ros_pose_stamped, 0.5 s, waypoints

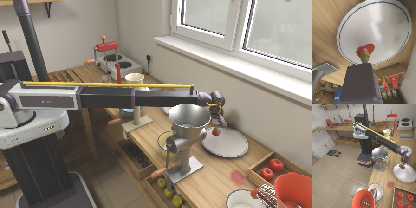R 591 847 937, 7 10 -99, 18 98 11, 0. Camera 1165 73 1669, -70 48 -53, 56 83 -1
pose: {position: {x: 0.5908, y: 0.8466, z: 0.9366}, orientation: {x: 0.094, y: 0.994, z: 0.053, w: 0.029}}
gripper: {position: 0.0000}

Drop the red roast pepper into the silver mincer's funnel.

pose: {position: {x: 0.5923, y: 0.8378, z: 1.0270}, orientation: {x: 0.092, y: 0.977, z: 0.169, w: 0.089}}
